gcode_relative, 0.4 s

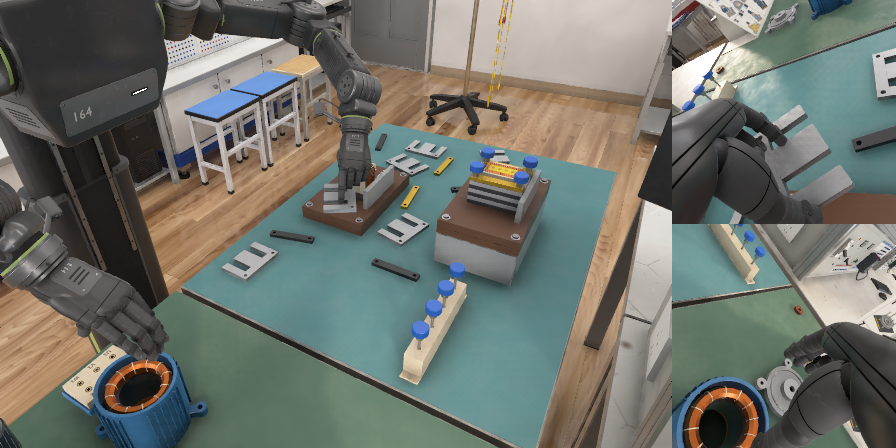R 452 -289 183, 0 0 -100, 93 37 0, 81, tips 13 -10 103, 18 89 104, 3 90 105, -11 90 102, -24 88 86. L 444 229 101, -13 -8 -99, -53 85 0, 39, tips 15 -3 105, 15 -73 106, 5 -38 53, -9 -35 47, -18 -35 43. Base. Camera 886 -479 617, -44 68 -58, 85 53 -3

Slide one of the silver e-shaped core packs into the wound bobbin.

T1 G91 G1 X0.0 Y0.3 Z0.1
T2 G91 G1 X-12.3 Y42.4 Z13.9 A0.4 B0.3 C12.1 S24.3
T2 M100 (thumb) 1.0 0.0 0.1
